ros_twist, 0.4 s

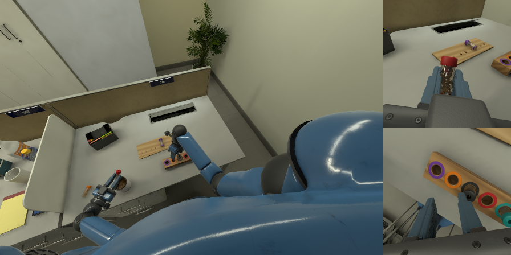R 442 -33 132, -10 25 -96, 61 -75 -26, 36. L 425 315 134, 79 -56 -24, -60 -79 -12, 22. Base. Camera 97 -24 923, 53 -19 -83, -33 -94 0

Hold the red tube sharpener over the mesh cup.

right_twist: {linear: {x: -0.020, y: 0.287, z: 0.065}, angular: {x: 0.37, y: 0.12, z: 0.28}}
right_gripper: {position: 0.036}
left_twist: {linear: {x: -0.083, y: 0.061, z: -0.005}, angular: {x: -0.05, y: -0.33, z: -0.28}}
left_gripper: {position: 0.014}
cmd_vel: {linear: {x: 0.000, y: 0.000}, angular: {z: 0.000}}
